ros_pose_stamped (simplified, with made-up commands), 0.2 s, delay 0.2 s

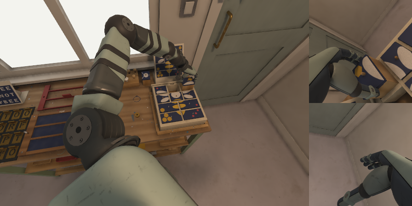R 430 -356 359, 0 0 -100, 100 0 0, 81, tips 13 -10 103, 18 89 104, 3 90 105, -11 90 102. L 594 290 129, 2 2 -100, -83 56 0, 64, tips 12 -2 105, 20 -79 106, 5 -79 105, -8 -36 47. Base. Head 47 58. Camera 102 51 714, 36 38 -85, 73 -69 0
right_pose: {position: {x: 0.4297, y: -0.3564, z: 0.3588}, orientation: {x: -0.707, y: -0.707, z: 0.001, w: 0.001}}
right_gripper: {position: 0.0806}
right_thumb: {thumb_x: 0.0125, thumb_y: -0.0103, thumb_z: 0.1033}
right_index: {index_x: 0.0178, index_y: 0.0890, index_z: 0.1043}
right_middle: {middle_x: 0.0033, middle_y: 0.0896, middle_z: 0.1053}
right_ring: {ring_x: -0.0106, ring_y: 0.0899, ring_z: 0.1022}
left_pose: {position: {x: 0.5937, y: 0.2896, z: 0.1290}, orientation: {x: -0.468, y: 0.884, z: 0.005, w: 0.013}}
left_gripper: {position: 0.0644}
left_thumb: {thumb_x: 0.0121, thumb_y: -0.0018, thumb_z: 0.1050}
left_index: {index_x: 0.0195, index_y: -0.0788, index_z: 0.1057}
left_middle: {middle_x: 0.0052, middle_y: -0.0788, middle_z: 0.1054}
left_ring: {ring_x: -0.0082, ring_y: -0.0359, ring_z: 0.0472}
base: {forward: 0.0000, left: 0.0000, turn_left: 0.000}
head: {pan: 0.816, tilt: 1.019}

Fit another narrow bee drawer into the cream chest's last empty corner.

right_pose: {position: {x: 0.4296, y: -0.3561, z: 0.3590}, orientation: {x: -0.707, y: -0.707, z: 0.000, w: 0.001}}
left_pose: {position: {x: 0.5946, y: 0.2891, z: 0.1195}, orientation: {x: -0.468, y: 0.884, z: 0.005, w: 0.012}}
left_gripper: {position: 0.0493}
left_thumb: {thumb_x: 0.0137, thumb_y: -0.0337, thumb_z: 0.1018}
left_index: {index_x: 0.0185, index_y: -0.0626, index_z: 0.1058}
left_middle: {middle_x: 0.0052, middle_y: -0.0618, middle_z: 0.1034}
left_ring: {ring_x: -0.0081, ring_y: -0.0351, ring_z: 0.0478}
base: {forward: 0.0000, left: 0.0001, turn_left: 0.000}
head: {pan: 0.814, tilt: 1.018}
